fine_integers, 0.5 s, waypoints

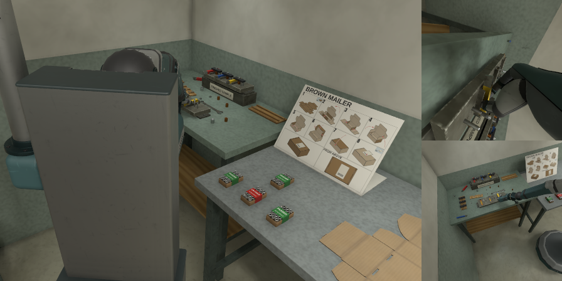R 887 -36 902, 65 -58 -48, 65 76 -5, 3, tips 17 32 124, 16 56 125, 7 45 62. Base. Camera -596 -195 1536, 87 2 -50, 5 -100 4
88740,-3565,90170,6996,19921,-4773,321,1661,3227,12370,1611,5607,12483,661,4488,6231,0,0,0

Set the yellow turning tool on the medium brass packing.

88805,-3716,90109,6998,19904,-4805,0,1585,4536,11966,1818,4318,11962,654,4491,6310,-30,0,-4
